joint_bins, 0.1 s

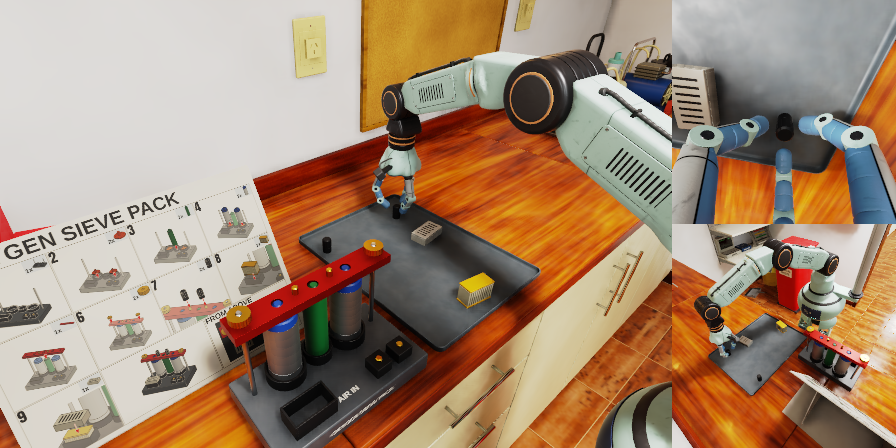R joints 13 57 50 1 68 6, 650 -159 45, 0 0 -100, 94 -35 0, 36, tips 0 -26 147, 22 13 147, -22 13 147. Torso joints 307. Base. Camera 98 545 570, 62 -56 -55, -68 -73 -2

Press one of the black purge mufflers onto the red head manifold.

128 129 129 128 127 128 65 128 128 128 128 128 128 128 128 128 128 128 128 128
